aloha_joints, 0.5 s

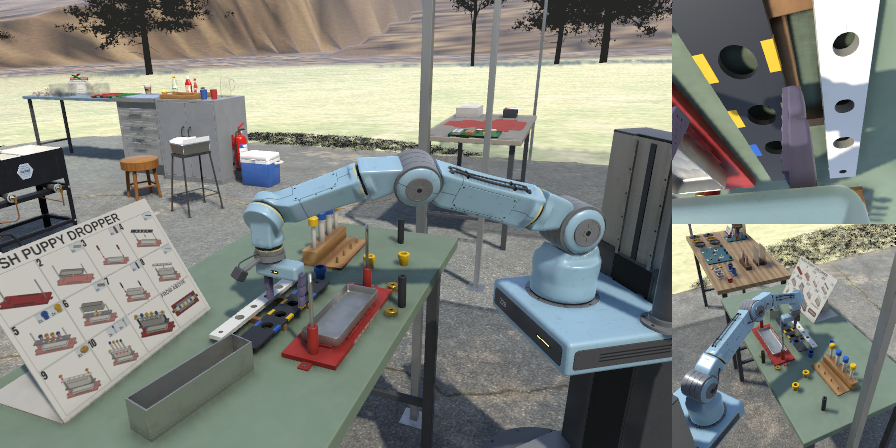R joints -2 65 -19 47 -6 83 90, 756 -59 56, 0 0 -100, 80 -59 0, 71. Torso joints 514. Camera 799 1012 596, -17 -93 -33, -98 19 -2
[-0.029, 1.136, -0.326, 0.815, -0.106, 1.456, 1.566, 0.99, 0.514]

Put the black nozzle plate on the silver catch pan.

[-0.025, 1.138, -0.325, 0.834, -0.099, 1.432, 1.566, 0.99, 0.514]
